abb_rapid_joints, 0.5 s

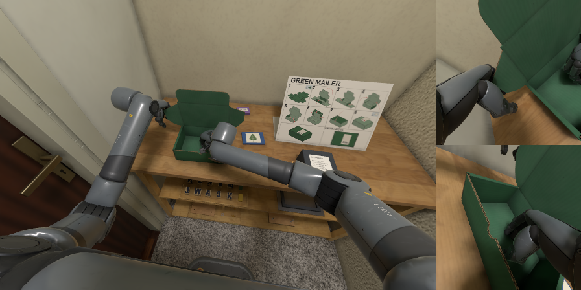R joints 53 19 -72 81 32 -51 43, 586 123 19, 1 2 -100, 78 62 2, 34, tips 17 21 123, 26 72 125, 6 72 124, -15 72 121. L joints 19 27 -1 103 28 -77 4, 631 313 133, 8 -2 -100, -98 15 -9, 33, tips 17 -23 124, 26 -73 125, 6 -71 124, -15 -71 121. Torso joints 685. Base. Head 8 50. Camera 125 11 615, 64 9 -77, 14 -99 0
T_ROB_R: MoveAbsJ [53.0,18.8,-71.6,81.2,31.5,-50.8,42.7], vmax, fine, tool0;
T_ROB_R: g_MoveTo 34.5;
T_ROB_R: Set_thumb [17.1,21.1,123.2];
T_ROB_R: Set_index [25.8,72.1,124.8];
T_ROB_R: Set_middle [5.6,72.0,124.4];
T_ROB_R: Set_ring [-14.8,72.2,121.0];
T_ROB_L: MoveAbsJ [18.5,26.8,-0.7,103.0,28.0,-76.8,4.2], vmax, fine, tool0;
T_ROB_L: g_MoveTo 32.7;
T_ROB_L: Set_thumb [17.0,-22.7,123.7];
T_ROB_L: Set_index [25.9,-72.8,125.0];
T_ROB_L: Set_middle [5.6,-71.2,124.2];
T_ROB_L: Set_ring [-14.7,-70.9,121.4];
Set_torso [685.1];
Set_base [0.0,0.0,0.0];
Set_head [8.1,50.1];

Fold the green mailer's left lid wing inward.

T_ROB_R: MoveAbsJ [52.6,18.6,-71.8,80.5,31.0,-50.5,43.1], vmax, fine, tool0;
T_ROB_R: g_MoveTo 34.7;
T_ROB_R: Set_thumb [17.5,20.7,123.5];
T_ROB_R: Set_index [25.4,71.6,124.7];
T_ROB_R: Set_middle [5.6,72.1,124.3];
T_ROB_R: Set_ring [-14.4,72.3,120.9];
T_ROB_L: MoveAbsJ [3.2,17.9,-0.5,115.3,25.4,-57.1,1.5], vmax, fine, tool0;
T_ROB_L: g_MoveTo 32.0;
T_ROB_L: Set_thumb [17.1,-22.5,123.7];
T_ROB_L: Set_index [25.9,-69.8,125.0];
T_ROB_L: Set_middle [5.6,-71.2,124.1];
T_ROB_L: Set_ring [-15.0,-70.2,121.3];
Set_head [8.2,50.0];
